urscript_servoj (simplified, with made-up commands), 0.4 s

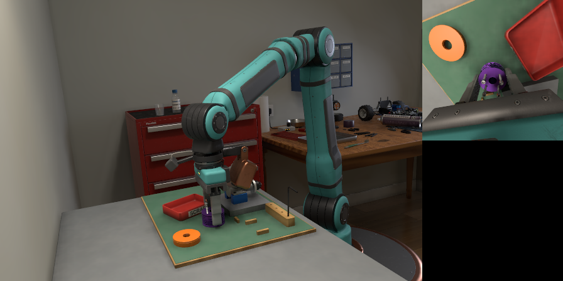R joints -31 3 108 0 69 -148, 587 311 30, 0 0 -100, -3 -100 0, 53. Camera 803 1072 372, -28 -94 -20, -95 30 -8
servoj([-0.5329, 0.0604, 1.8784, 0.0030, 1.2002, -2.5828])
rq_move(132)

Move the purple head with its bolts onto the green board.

rq_move(92)
